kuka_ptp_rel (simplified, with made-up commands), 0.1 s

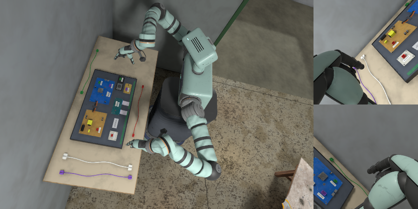R joints 124 38 -68 97 -139 119 -135, 475 37 1150, 0 0 -100, 100 0 0, 61, tips 13 -11 103, 13 89 104, 5 37 63. L joints -50 76 84 127 123 -89 43, 315 464 1063, 0 0 -100, -100 0 0, 61, tips 13 11 103, 13 -89 104, 5 -37 63. Torso joints 195. Base. Camera 384 667 1960, -13 -45 -88, -97 -13 21

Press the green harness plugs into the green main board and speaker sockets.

R: PTP_REL {A1 -0.05, A2 0.03, A3 0.00, A4 -0.06, A5 0.01, A6 -0.06, A7 -0.07}
R: GRIP(60.6)
L: PTP_REL {A1 0.00, A2 0.12, A3 -0.02, A4 -0.03, A5 -0.04, A6 0.02, A7 0.08}
L: GRIP(60.4)
